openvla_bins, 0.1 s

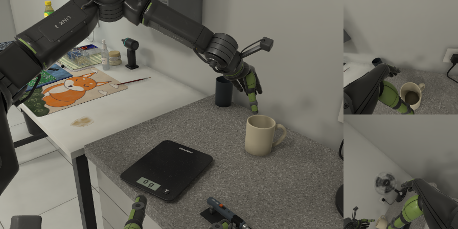R 11 133 482, 41 -40 82, 91 22 -35, 96, tips 15 -12 123, 21 106 124, 4 106 125, -13 107 122, -28 104 102. L 233 -40 1021, 40 84 36, -25 48 -84, 96, tips 15 12 123, 21 -106 124, 4 -106 125, -13 -107 122, -28 -104 102. Camera 623, 0 -87 -49

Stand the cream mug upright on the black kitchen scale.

128 128 128 128 128 128 255 128 128 128 128 128 128 128 128 128 128 128 128 128 128 128 134 134 132 129 130 131 255 128 128 128 128 128 128 128 128 128 128 128 128 128 128 128
